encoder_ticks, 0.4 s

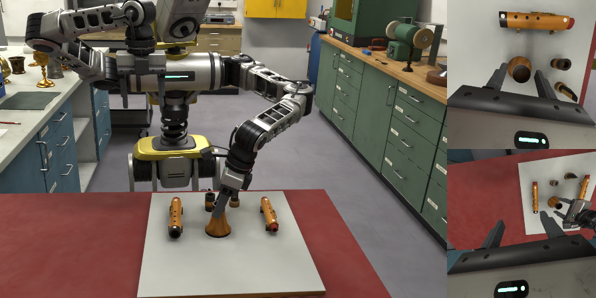R joints 125 28 -97 86 121 -101 60, 428 -108 337, -1 0 -100, 0 100 0, 74. L joints 86 24 -91 70 -75 78 -65, 522 66 86, -11 -32 -94, -95 30 0, 58. Torso joints 469. Camera 1434 -117 643, -90 19 -39, 19 98 3
3476,2362,941,3029,3428,895,2729,74,3022,2321,1018,2840,1196,2930,1314,58,469

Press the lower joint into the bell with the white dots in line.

3390,2345,928,3022,3424,939,2737,45,3028,2321,1020,2838,1199,2937,1313,58,469
